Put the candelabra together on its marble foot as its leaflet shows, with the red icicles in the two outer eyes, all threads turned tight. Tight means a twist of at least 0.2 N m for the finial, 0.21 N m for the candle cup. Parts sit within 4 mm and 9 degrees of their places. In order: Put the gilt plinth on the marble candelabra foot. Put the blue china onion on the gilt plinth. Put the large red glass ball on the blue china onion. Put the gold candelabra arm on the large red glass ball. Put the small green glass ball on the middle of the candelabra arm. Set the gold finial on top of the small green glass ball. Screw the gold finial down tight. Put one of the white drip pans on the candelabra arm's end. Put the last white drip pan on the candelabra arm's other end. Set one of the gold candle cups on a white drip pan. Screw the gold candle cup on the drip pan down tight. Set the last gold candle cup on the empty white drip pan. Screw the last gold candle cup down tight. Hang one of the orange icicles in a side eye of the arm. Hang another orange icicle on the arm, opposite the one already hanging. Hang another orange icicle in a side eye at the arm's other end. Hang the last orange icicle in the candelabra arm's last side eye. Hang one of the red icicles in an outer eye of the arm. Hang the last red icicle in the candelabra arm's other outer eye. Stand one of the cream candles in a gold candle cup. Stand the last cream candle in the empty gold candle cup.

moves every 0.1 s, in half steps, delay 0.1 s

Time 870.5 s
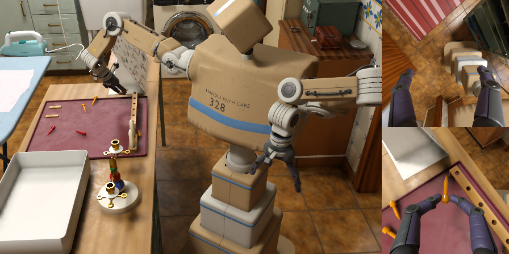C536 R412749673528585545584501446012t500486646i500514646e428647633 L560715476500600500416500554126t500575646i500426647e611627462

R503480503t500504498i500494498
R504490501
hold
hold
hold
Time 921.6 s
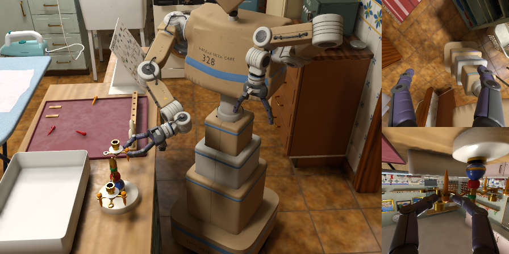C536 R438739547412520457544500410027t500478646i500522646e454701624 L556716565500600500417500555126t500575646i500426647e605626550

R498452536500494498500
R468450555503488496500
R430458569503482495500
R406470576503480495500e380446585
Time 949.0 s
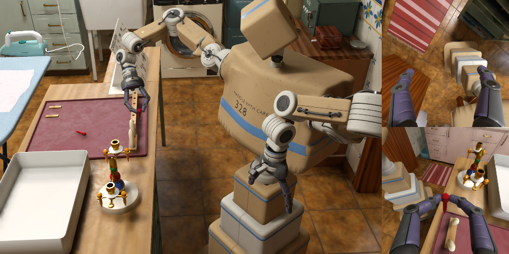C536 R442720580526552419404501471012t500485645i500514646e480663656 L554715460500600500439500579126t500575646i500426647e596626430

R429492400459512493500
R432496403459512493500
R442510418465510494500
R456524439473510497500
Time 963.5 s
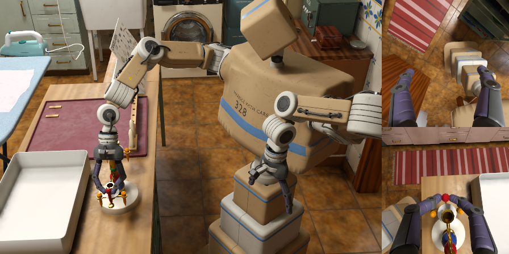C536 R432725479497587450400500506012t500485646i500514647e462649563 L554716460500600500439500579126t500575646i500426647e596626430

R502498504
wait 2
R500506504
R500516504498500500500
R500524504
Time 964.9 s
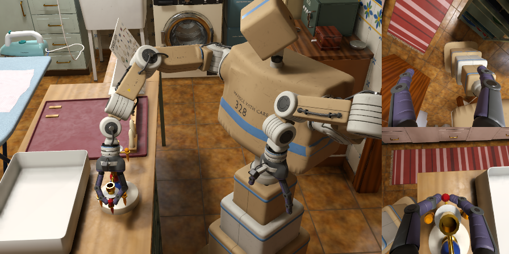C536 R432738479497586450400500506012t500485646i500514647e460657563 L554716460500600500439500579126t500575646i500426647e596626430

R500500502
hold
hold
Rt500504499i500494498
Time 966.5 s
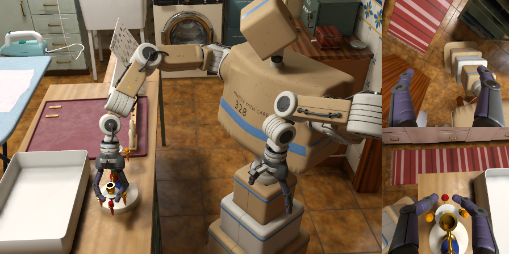C536 R432733479497586449400500506029t500477646i500522647e460655563 L554716460500600500439500579126t500575646i500426647e596626430

R511386507504512500500
R519380510506526499500
R534390514510550497500
R547406519513568494500
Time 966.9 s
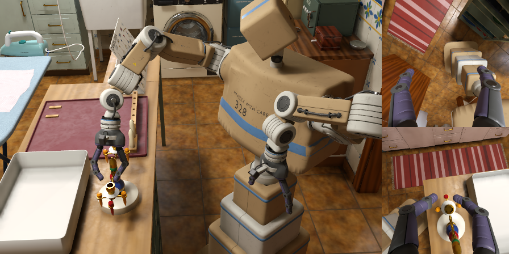C536 R435707481488588453403500525031t500476646i500524647e466637565 L554715460500600500439500579126t500575646i500426647e596626430

R553416520515580494500
R553426520515580492500
R549436520515576490500
R543448519513568490500
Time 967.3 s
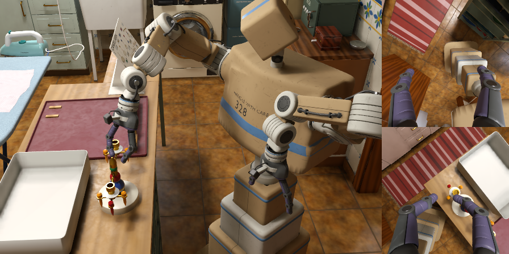C536 R444692485473592473430500571031t500476646i500524647e481627557 L554716460500600500439500579126t500575646i500426647e596626430

R532462514507552491500
R522474512505536493500
R511488511504520498500
hold
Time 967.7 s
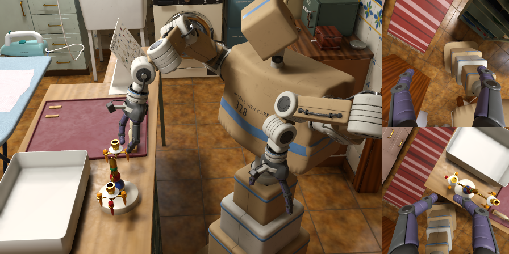C536 R449686487471595485453500588031t500476646i500524647e491627549 L554716460500600500439500579126t500575646i500426647e596626430

hold
hold
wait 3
R501500506
hold
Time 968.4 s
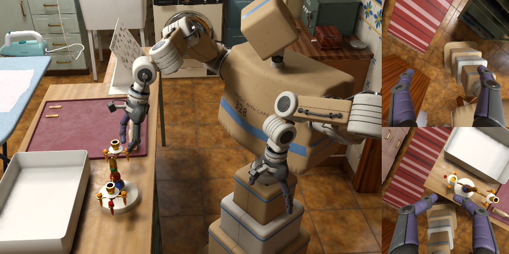C536 R449686487471595485453499588031t500476646i500524647e491627548 L554716460500600500439500579126t500575646i500426647e596626430

hold
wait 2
R499500508498504496500
R494504515495514491500
R485508524492524485500
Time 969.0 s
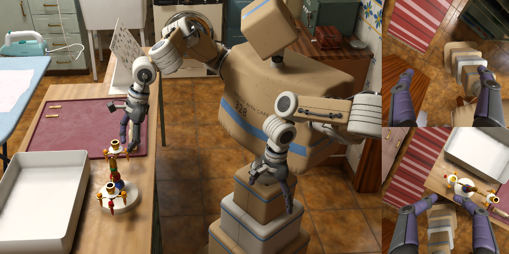C536 R449686487472595485454500589031t500476646i500524647e490627549 L554716460500600500439500579126t500575646i500426647e596626430

R480512531490532481500e467504524
R475516539487542473500e458504533
R472520548484552468500e446510541
R466526554483562462500e439518546
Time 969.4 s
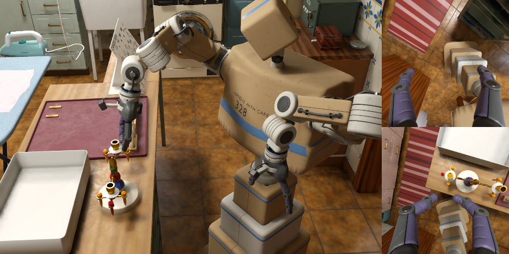C536 R445689492482597483476512596031t500476646i500524647e483627554 L554716460500600500439500579126t500575646i500426647e596626430

R463530563485570458500e436524554
R462534573486580451500e431530565
R463538581487588445500e430536575
R464542587491592441500e435542582
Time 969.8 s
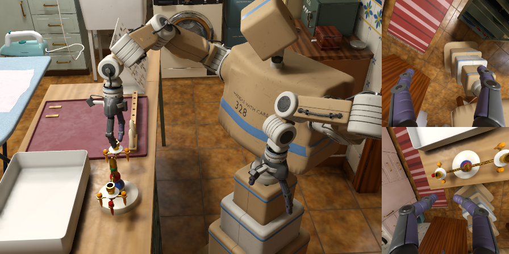C536 R438696504501597477530522593031t500476646i500524647e470631566 L554716460500600500439500579126t500575646i500426647e596626430

R467544595494596434500e440550590
R472544602498600430500e447556599
R477546608501604425500e457564612
R481546611505604423500e471566612
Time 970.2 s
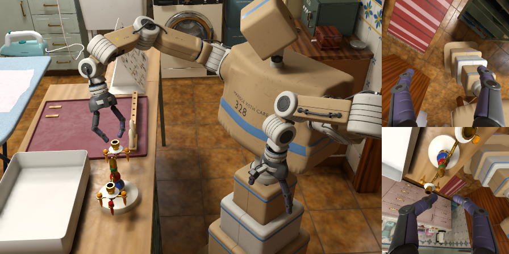C536 R430706525526588460591491540031t500476646i500524647e455644594 L554715460500600500439500579126t500575646i500426647e596626430

R486546621508606416500e484568619
R495542624510604412500e500566621
R501540625510598412500e514566619
R509538628511598408500e530568619
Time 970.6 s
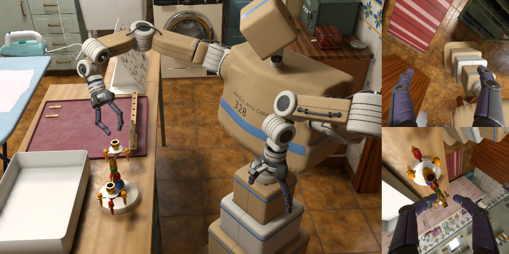C536 R427714546536573442580443478031t500476646i500524647e453655614 L554715460500600500439500579126t500575646i500426647e596626430

R515532627509592408500e544560614
R521528626507586408500e557552604
R529522621505580411500e566544597
R535518621505576411500
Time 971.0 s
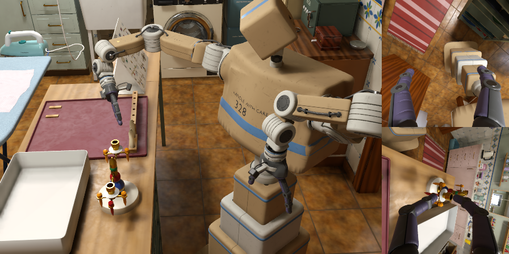C536 R430722576530552420491418444031t500476646i500524647e467670645 L554715461500600500439500579126t500575646i500426647e596626430

R538510614502570417500
R541508606499564422500
R544504597497558426500
R545500589496552432500
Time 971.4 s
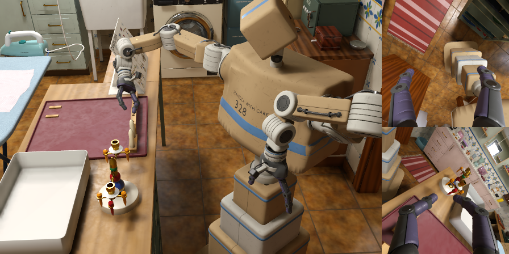C536 R436724596515540410430440461031t500476646i500524647e481674657 L554715460500600500439500579126t500575646i500426647e596626430

R544498577495546442500e577506539
R540494568494540450500e572498532
R539492556493532457500e557496523
R532492545494526464500e546496515
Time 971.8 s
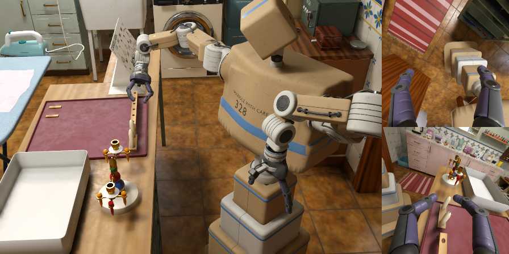C536 R444724614499534406403477493031t500476646i500524647e498676666 L554715460500600500439500579126t500575646i500426647e596626430

R526492535495520472500e536494512
R519494524498514482500
R514496514499508490500
R507496505500504496500
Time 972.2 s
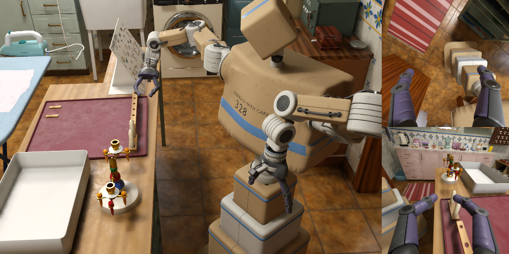C536 R449723622490532406401499510031t500476646i500524647e507675668 L554715460500600500439500579126t500575646i500426647e596626430

hold
hold
hold
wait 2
R503494496
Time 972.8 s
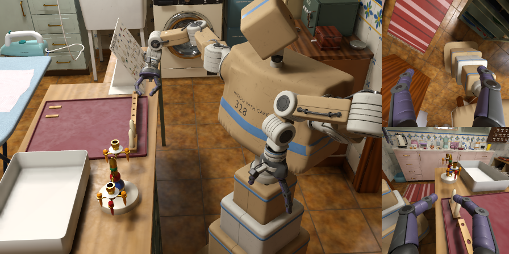C536 R449723622489532406401500511031t500476646i500524647e508676669 L554715460500600500439500579126t500575646i500426647e596626430

R505494493
hold
hold
hold
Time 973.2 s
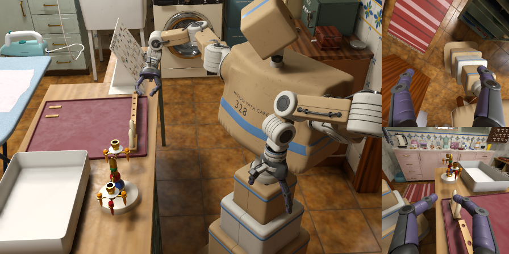C536 R449723622489532406401500511031t500476646i500524647e508676669 L554715460500600500439500579126t500575646i500426647e596626430

R487504492508498499500
R468512482520498498500
R444524468534496496500
R433536462544494497500
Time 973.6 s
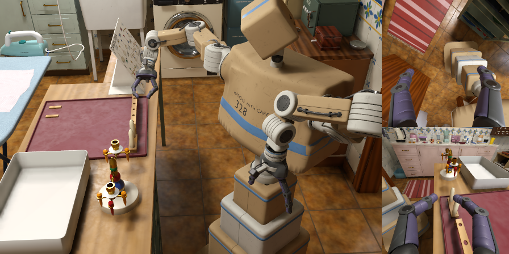C536 R443727618492544410400501509031t500476646i500524647e502675667 L554715460500600500439500579126t500575646i500426647e596626430

R442552467538494497500
R461560477526498499500
R482554484514500500500
R497538490
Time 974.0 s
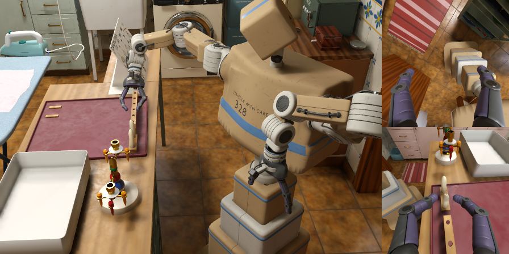C536 R433739613496561421400501506031t500476646i500524647e491675663 L553715460500600500439500579126t500575646i500426647e596626430

R503516496
R504504498
hold
hold
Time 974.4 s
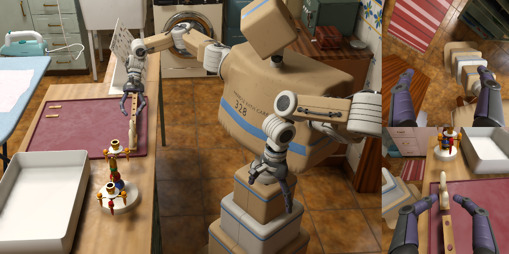C536 R433742612495561421400500506031t500476646i500524647e491676663 L554715460500600500439500579126t500575646i500426647e596626430

R503512492
R502528484502500500500
R502536480
R502534482t500505500i500494500
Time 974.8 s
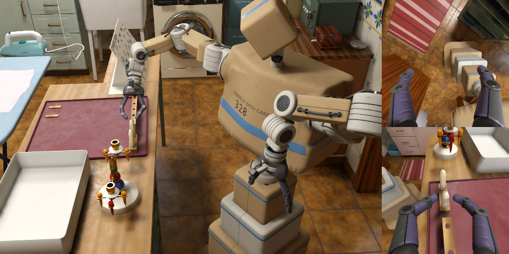C536 R433746610496562421400501506031t500476646i500524647e490677662 L554715460500600500439500579126t500575646i500426647e596626430

R502526486500500502500
R503518490t500505500
Rt500505500i500494500
Rt500505500i500494500
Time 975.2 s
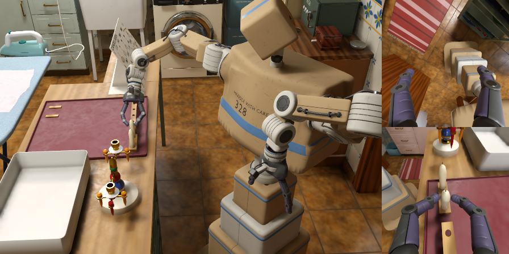C536 R433752607495562421400500506020t500481646i500518647e488678661 L554715460500600500439500579126t500575646i500426647e596626430

Rt500505500i500494500
Rt500505498i500492497
Rt500511495i500483492
Rt500515493i500476488
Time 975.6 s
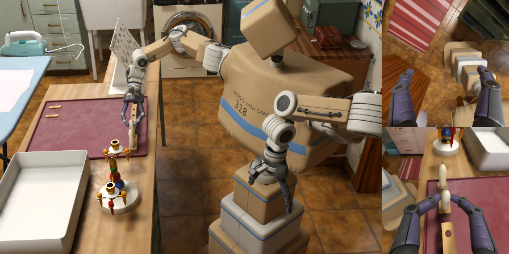C536 R433752607495562421400500506016t500483646i500516647e488678661 L554715460500600500439500579126t500575646i500426647e596626430

R502494500t500515493i500478489
R502478500t500516493i500477489
R504462500
R504450500
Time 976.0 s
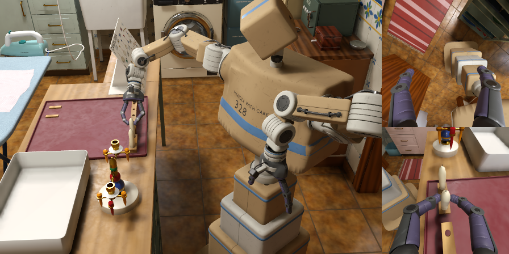C536 R433748607495562422400500506014t500484646i500515647e490678662 L554715460500600500439500579126t500575646i500426647e596626430

R504442498
R513430494498496500500
R527420489494492501500
R541414473492488499500
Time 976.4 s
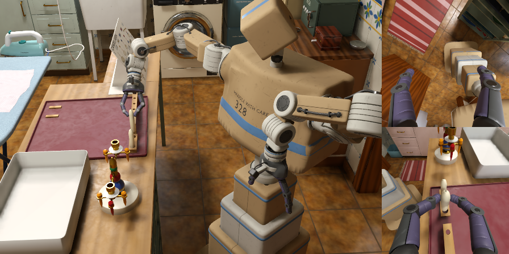C536 R435735606496561421400499504014t500484646i500515647e494676664 L554715460500600500439500579126t500575646i500426647e596626430

R549410454492486499500
R534416429496492500500
R507426410500500500500e485514492
R488432397504506500500
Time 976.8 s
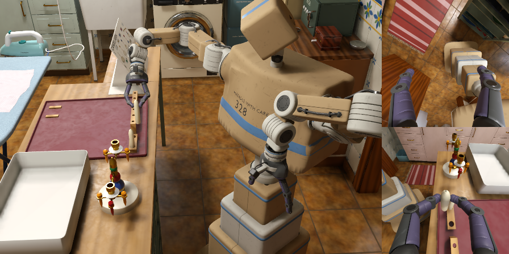C536 R441718593500559419400499500014t500484646i500515647e496676665 L554715460500600500439500579126t500575646i500426647e596626430

R475440394506508499500
R471446395506504499500
R469448391504498500500
R465452391500488500500
